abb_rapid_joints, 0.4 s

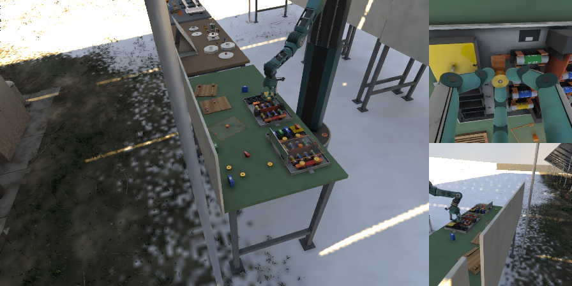R joints 3 39 40 -16 -106 -31, 539 -41 902, 12 7 -99, 88 46 14, 20, tips 0 -19 151, 15 9 151, -16 9 152. Torso joints 834. Base. Camera 1783 746 1890, -48 -54 -69, -68 72 -9
MoveAbsJ [2.8,39.2,39.6,-16.0,-106.4,-31.2], vmax, fine, tool0;
g_MoveTo 19.9;
Set_thumb [0.0,-18.6,151.4];
Set_index [15.4,8.9,151.1];
Set_middle [-16.0,9.2,151.6];
Set_torso [834.4];
Set_base [0.0,0.0,0.0];

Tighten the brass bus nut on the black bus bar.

MoveAbsJ [6.6,40.3,37.6,10.3,-108.2,19.3], vmax, fine, tool0;
g_MoveTo 4.9;
Set_thumb [0.0,-8.0,146.6];
Set_index [4.2,2.4,144.5];
Set_middle [-2.0,0.2,143.6];
